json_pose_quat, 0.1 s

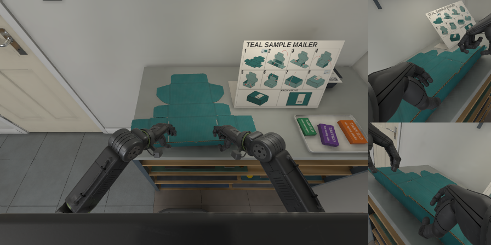R 394 -123 87, 0 39 -92, 94 31 13, 17, tips 14 18 90, 14 60 91, 5 37 63, -8 34 56, -18 33 50. L 393 47 103, 0 -39 -92, -94 31 -13, 35, tips 13 -15 105, 17 -63 105, 3 -63 105, -10 -63 102, -23 -65 92. Base. Head 0 57. Camera 122 0 646, 54 0 -84, 0 -100 0
{"right": {"position": [0.394, -0.123, 0.087], "rotation": [0.113, -0.565, -0.801, -0.163], "gripper": 0.017, "thumb": [0.014, 0.018, 0.090], "index": [0.014, 0.060, 0.091], "middle": [0.005, 0.037, 0.063], "ring": [-0.008, 0.034, 0.056], "little": [-0.018, 0.033, 0.050]}, "left": {"position": [0.393, 0.047, 0.103], "rotation": [0.113, 0.564, -0.802, 0.161], "gripper": 0.035, "thumb": [0.013, -0.015, 0.105], "index": [0.017, -0.063, 0.105], "middle": [0.003, -0.063, 0.105], "ring": [-0.010, -0.063, 0.102], "little": [-0.023, -0.065, 0.092]}, "base": [0.000, 0.000, 0.000], "head": [-0.001, 1.000]}

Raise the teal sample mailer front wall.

{"right": {"position": [0.393, -0.123, 0.086], "gripper": 0.018, "ring": [-0.009, 0.034, 0.056], "little": [-0.018, 0.033, 0.051]}, "left": {"position": [0.393, 0.048, 0.103], "thumb": [0.012, -0.016, 0.105], "index": [0.017, -0.064, 0.105]}}
